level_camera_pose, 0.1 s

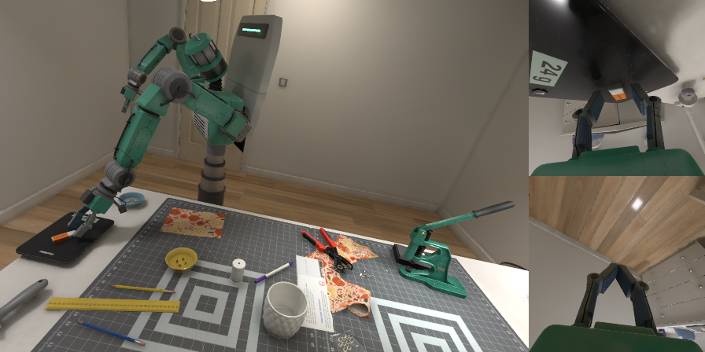R -739 457 1543, -33 94 -11, 30 0 -95, 0. L -497 613 690, -45 76 -46, 72 0 -69, 45. Base. Camera 655, 8 42 90, 98 -18 0
R315614636467594489530500405000 L376653423455576454572500431045 B500500500

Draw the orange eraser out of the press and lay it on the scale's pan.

L378648425455576453572500431049
